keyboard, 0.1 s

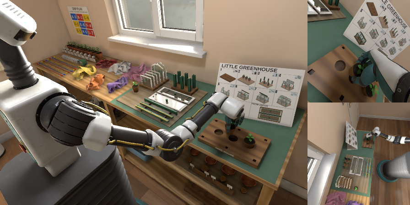R 294 703 720, 0 100 0, 49 0 87, 43, tips 15 16 124, 22 73 125, 4 74 125, -12 68 122, -27 69 109. Base. Camera 1555, -7 58 81, 99 13 0

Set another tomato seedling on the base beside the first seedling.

> d4 f2 s7 q1 x15
